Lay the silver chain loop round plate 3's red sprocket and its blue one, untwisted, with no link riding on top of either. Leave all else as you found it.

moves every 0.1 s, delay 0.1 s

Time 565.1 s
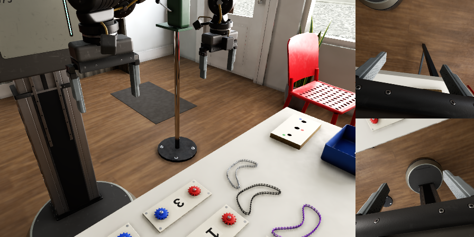C531 R464564373500600500419500441110e406460370 L532578452500600500580500559110e531481507

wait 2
L501500501
L502499501499500500500
L504499502498499500500
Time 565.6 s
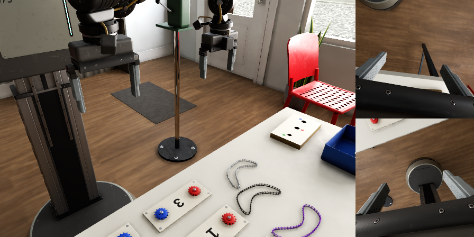C531 R464564373500600500420500441110e406460370 L532578452500600500580500559110e531481507

L505499504497499501500e498504512
L507499505497499501500e498506514
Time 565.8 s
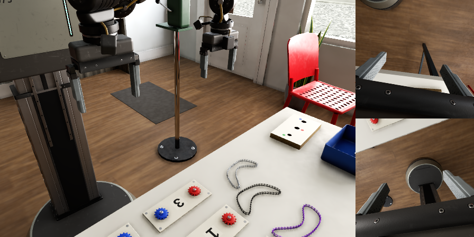C531 R464564373500600500420500441110e406460370 L533578452500600499580501560110e531482509

L508499505496499501500e497506517
L509500505495499502500e497509519
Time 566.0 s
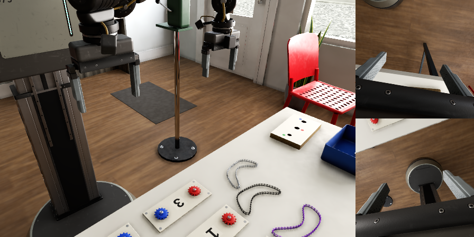C531 R464564373500600500420500441110e406460370 L535578454499600496580503560110e530484514

L510501506494499502500e496511522
L510502506493499502500e496515523
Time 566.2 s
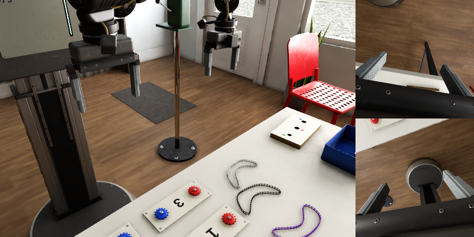C531 R464564373500600500420500441110e406460370 L536578454498600493579506561110e530485516

L510503505493499502500e497519523
L510504504492500503500e497522523
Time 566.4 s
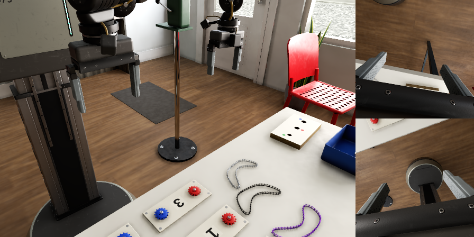C531 R464564373500600500420500441110e406460370 L538578456496599488579510561110e529488521

L509507502491501503500e497525523
L508509500490502503500e497527523
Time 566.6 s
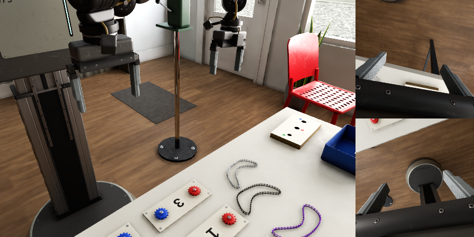C531 R464564373500600500420500441110e406460370 L540579456494598483578515560110e529492525

L507511497489503504500e499532518
L506512494489504504500e500535516
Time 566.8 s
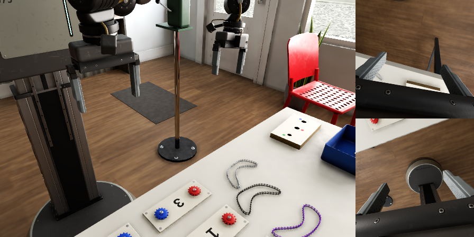C531 R464564373500600500420500441110e406460370 L542581457492597476579521558110e528497530

L504514489488506504500e501537513
L502515483487507503500e503540506
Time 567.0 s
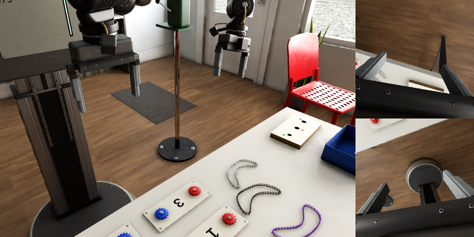C531 R464564373500600500420500441110e406460370 L543583456488594469579528554110e528504533

L500516478487508503500e505542502
L499516472486510502500e508542494
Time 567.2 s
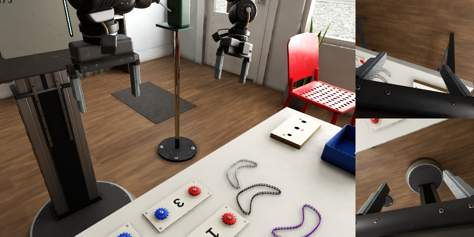C531 R464564373500600500420500441110e406460370 L544586453484591461581535547110e529512535

L496515466486512502500e508541489
L495512460485514501500e511538482
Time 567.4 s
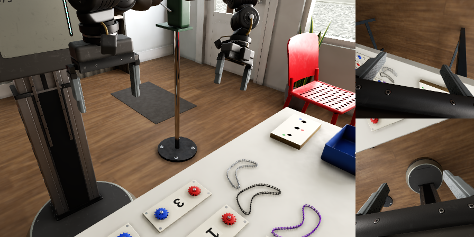C531 R464564373500600500420500441110e406460370 L543590447479586454583541538110e530521534

L492511455486515500500e512536475
L490508451486516499500e513532469
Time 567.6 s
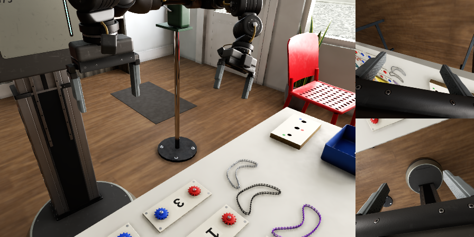C531 R464564373500600500420500441110e406460370 L542592440473581448586545525110e532529531

L487505447486518498500e514527463
L486502445487519496500e514521458
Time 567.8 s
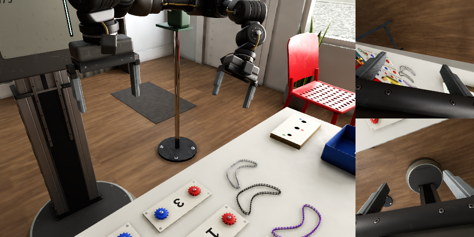C531 R464564373500600500420500441110e406460370 L540594430467576443588546511110e535536524

L484499443487521494500e515515452
L482496443488522492500e514507449
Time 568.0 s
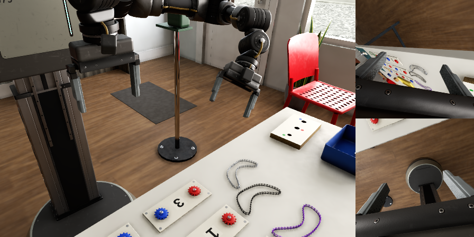C531 R464564373500600500420500441110e406460370 L538595419461571441589545494110e538541516

L481494445489522491500e513500447
L481491446491522489500e512492443
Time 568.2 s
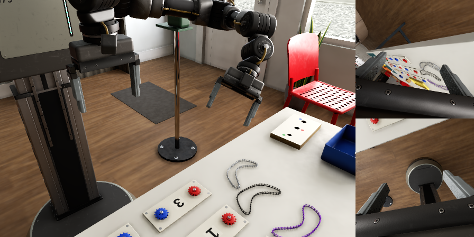C531 R464564373500600500420500441110e406460370 L534594408455568442589539477110e540542505

L483488449492522487500e509484444
L484486452492523485500e507478443
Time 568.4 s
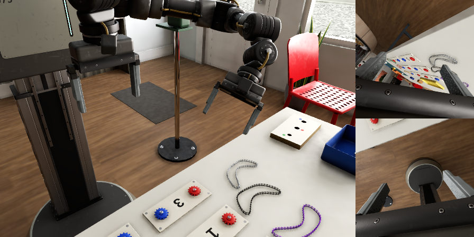C531 R464564373500600500420500441110e406460370 L530593397451567445587531461110e543541494

L487484456493522484500e503471447
L490481460494521483500e500467449
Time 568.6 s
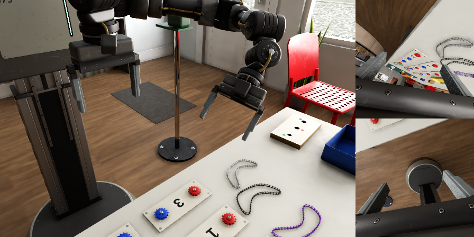C531 R464564373500600500420500441110e406460370 L527590387449569449582520445110e544537482

L495478464495520482500e497462452
L498476467495520481500e492457455
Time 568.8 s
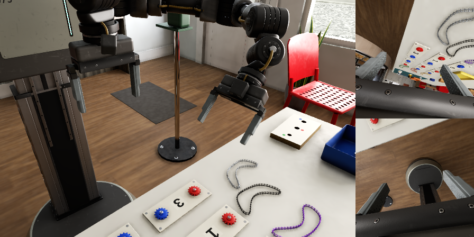C531 R464564373500600500420500441110e406460370 L525587378450573453574508433110e544531472

L502475472496518480500e490457461
L506474476498517479500e487454464
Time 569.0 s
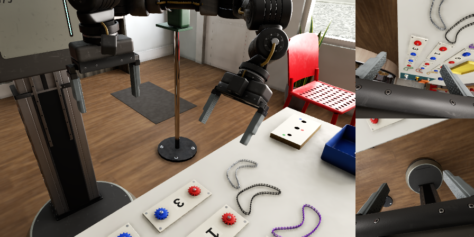C531 R464564373500600500420500441110e406460370 L524582372453577457564496423110e543522463

L510477481500516479500e484455466
L513484488502515479500e482458470
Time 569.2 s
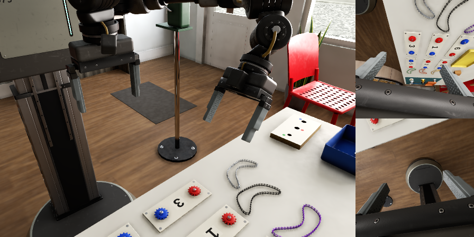C531 R464564373500600500420500441110e406460370 L525577366460583461553486416110e540513455

L515491495505514480500e481464473
L517501503507512481500e482471476
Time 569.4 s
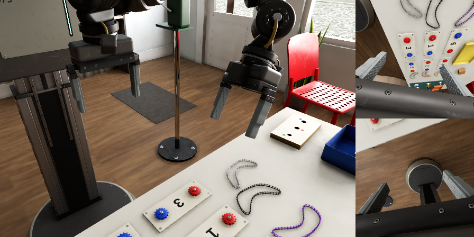C531 R464564373500600500420500441110e406460370 L528573364468588465541480411110e537505449

L518509509509509484500e484479478
L519515514511507486500
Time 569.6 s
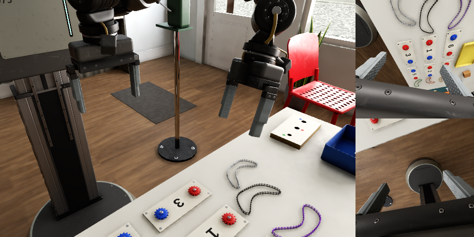C531 R464564373500600500420500441110e406460370 L531573364477593472530479407110e533499444

L518518518512506489500
L516518519511505490500
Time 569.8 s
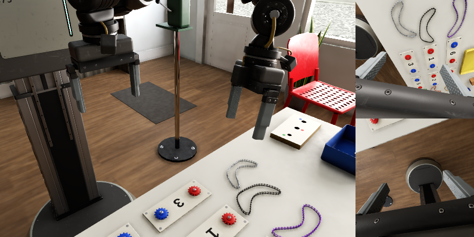C531 R464564373500600500420500441110e406460370 L535576366485597480523484404110e530496441

L514517518510504492500
L512514517509503493500e493498490
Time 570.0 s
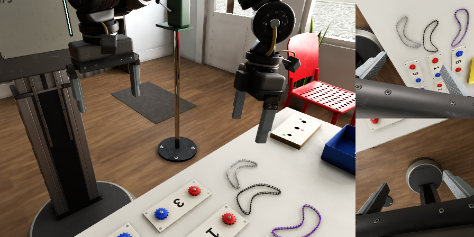C531 R464564373500600500420500441110e406460370 L538579370491599488519490402110e528495438

L509511514507502495500e494497491
L507507511505502496500
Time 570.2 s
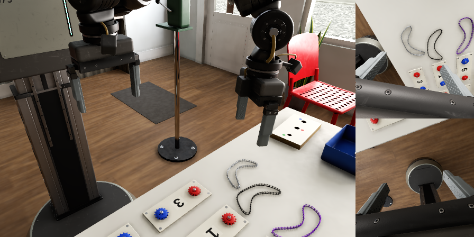C531 R464564373500600500420500441110e406460370 L541582374496600494516495401110e527495436

L505505507504501497500
L503503504
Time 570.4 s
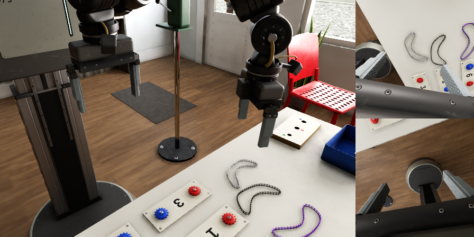C531 R464564373500600500420500441110e406460370 L543584376499600498514498401110e526495435

hold
hold
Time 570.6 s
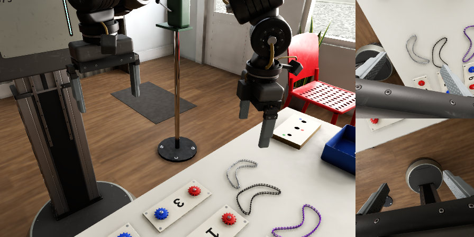C531 R464564373500600500420500441110e406460370 L543585377500600500514500401110e526495434

hold
R497499494500501500500 L499507500500501500460
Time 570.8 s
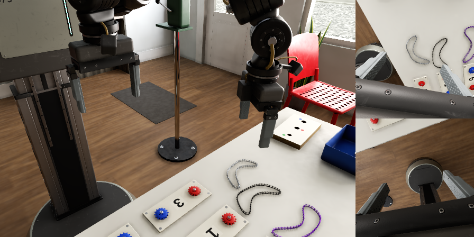C531 R464564373500600500420500441110e406460370 L543585377500600500514500401110e526495434

R494500487500503500500 L499516500500501500460e505516500
R491500479500505500500 L499527500500502500460
